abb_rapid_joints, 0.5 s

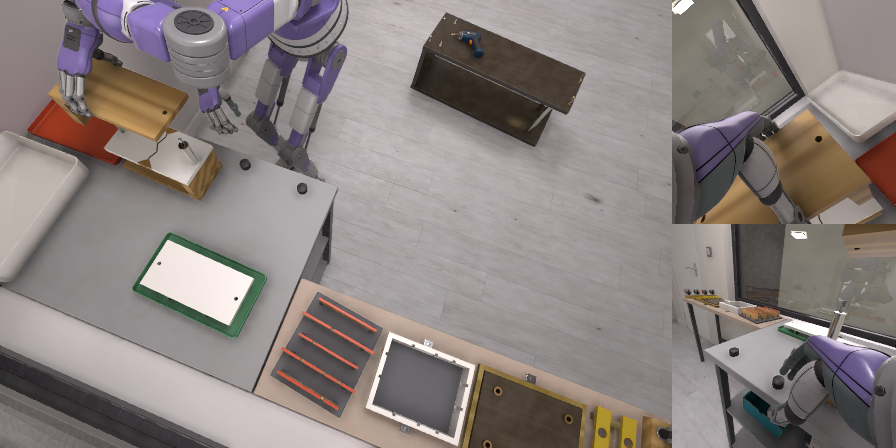R joints 51 33 -76 130 17 -50 56, 273 107 861, -18 46 -87, 76 62 17, 48, tips 15 15 124, 21 78 125, 4 79 125, -12 79 121. L joints 125 19 -90 108 65 -101 106, 495 -1 1087, 1 0 -100, -94 -34 -1, 96, tips 16 24 117, 21 -116 117, 4 -116 119, -12 -116 116. Torso joints 450. Base. Camera 557 739 1721, -28 -22 -94, -68 73 3
T_ROB_R: MoveAbsJ [50.6,33.2,-76.0,129.8,17.0,-50.4,56.4], vmax, fine, tool0;
T_ROB_R: g_MoveTo 48.3;
T_ROB_R: Set_thumb [15.4,15.2,124.2];
T_ROB_R: Set_index [21.4,78.4,125.1];
T_ROB_R: Set_middle [4.1,78.6,125.5];
T_ROB_R: Set_ring [-12.4,78.5,121.4];
T_ROB_L: MoveAbsJ [125.0,18.9,-90.1,108.3,65.1,-101.4,105.6], vmax, fine, tool0;
T_ROB_L: g_MoveTo 96.0;
T_ROB_L: Set_thumb [16.0,23.8,117.2];
T_ROB_L: Set_index [21.0,-115.9,117.2];
T_ROB_L: Set_middle [4.1,-116.0,119.1];
T_ROB_L: Set_ring [-12.5,-116.1,115.8];
Set_torso [450.5];
Set_base [0.0,0.0,0.0];

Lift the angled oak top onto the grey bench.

T_ROB_R: MoveAbsJ [50.6,33.2,-75.9,130.0,17.0,-50.5,56.4], vmax, fine, tool0;
T_ROB_R: g_MoveTo 48.0;
T_ROB_R: Set_thumb [15.3,15.5,124.2];
T_ROB_R: Set_index [21.5,78.2,125.0];
T_ROB_R: Set_middle [4.1,79.4,125.5];
T_ROB_R: Set_ring [-12.4,78.6,121.4];
T_ROB_L: MoveAbsJ [125.5,41.4,-88.4,122.1,65.2,-97.4,98.1], vmax, fine, tool0;
T_ROB_L: Set_thumb [14.1,-2.2,125.2];
T_ROB_L: Set_index [20.9,-98.7,123.0];
T_ROB_L: Set_middle [4.0,-106.6,121.0];
T_ROB_L: Set_ring [-12.1,-112.2,117.2];
